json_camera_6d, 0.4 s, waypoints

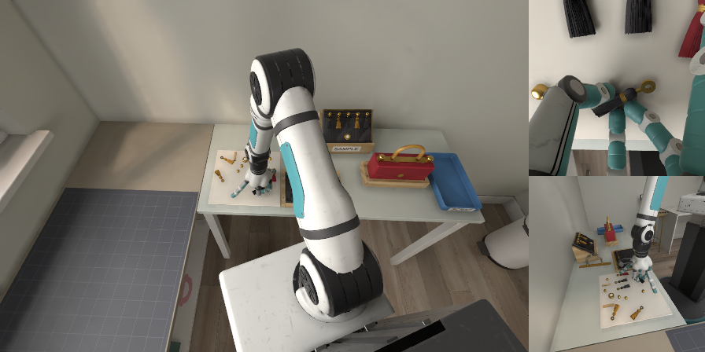R -23 58 1047, 0 56 83, 58 68 -45, 17, tips 0 -17 146, 107 -35 135, 9 13 147, -9 13 146, -105 -34 136. Camera 924, 0 -56 -83
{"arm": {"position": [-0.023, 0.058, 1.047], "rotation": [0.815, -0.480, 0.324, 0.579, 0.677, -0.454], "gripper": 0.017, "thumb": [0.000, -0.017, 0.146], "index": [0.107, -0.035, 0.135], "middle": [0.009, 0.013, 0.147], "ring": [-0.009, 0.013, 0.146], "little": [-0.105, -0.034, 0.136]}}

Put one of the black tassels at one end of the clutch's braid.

{"arm": {"position": [-0.010, 0.041, 1.029], "rotation": [0.764, -0.536, 0.360, 0.646, 0.634, -0.426], "gripper": 0.002, "thumb": [0.000, -0.013, 0.145], "index": [0.106, -0.035, 0.136], "middle": [0.008, 0.011, 0.145], "ring": [-0.008, 0.012, 0.145], "little": [-0.107, -0.035, 0.135]}}
